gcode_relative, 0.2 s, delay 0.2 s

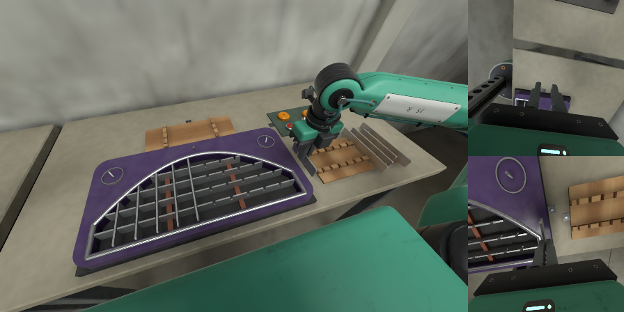R 375 -309 963, 0 -1 -100, 0 -100 1, 3. L 414 482 1106, 0 0 -100, 100 0 0, 22. Base. Head -17 50. Camera 127 -22 1345, 61 -19 -77, -29 -96 0

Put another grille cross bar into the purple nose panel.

T1 G91 G1 X-2.2 Y23.3 Z-6.3 A0.0 B0.0 C0.0 S0.4
T2 G91 G1 X0.0 Y0.3 Z-0.1
